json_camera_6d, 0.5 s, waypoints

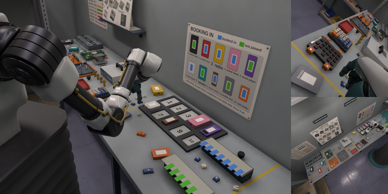R -59 4 1095, 0 87 49, -68 -36 64, 47, tips 15 4 124, 15 89 126, 6 43 74, -10 40 66, -22 39 60. Base. Camera 634, 1 -87 -49
{"arm": {"position": [-0.059, 0.004, 1.095], "rotation": [-0.733, 0.336, -0.592, -0.680, -0.360, 0.638], "gripper": 0.047, "thumb": [0.015, 0.004, 0.124], "index": [0.015, 0.089, 0.126], "middle": [0.006, 0.043, 0.074], "ring": [-0.010, 0.040, 0.066], "little": [-0.022, 0.039, 0.060]}, "base": [0.000, 0.000, 0.000]}

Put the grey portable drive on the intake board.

{"arm": {"position": [-0.112, 0.018, 1.070], "rotation": [-0.655, 0.367, -0.661, -0.756, -0.327, 0.567], "gripper": 0.047, "thumb": [0.016, 0.004, 0.124], "index": [0.015, 0.089, 0.126], "middle": [0.006, 0.044, 0.074], "ring": [-0.010, 0.040, 0.066], "little": [-0.021, 0.039, 0.060]}, "base": [0.000, 0.000, 0.000]}
